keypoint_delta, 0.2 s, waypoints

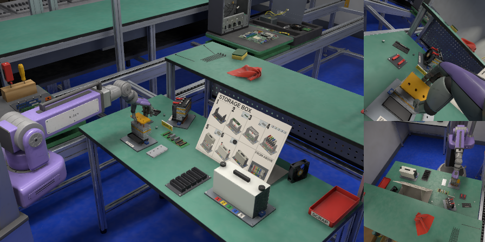R -202 1025 1742, 1 100 -1, 69 0 72, 47, tips 15 14 122, 21 77 123, 4 75 123, -12 92 120, -28 92 103. Base. Camera 1165, 0 52 86, 100 0 0

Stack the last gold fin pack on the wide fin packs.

R500503500510500511489500489t500505500i500499500m501496500r500500500l500500500
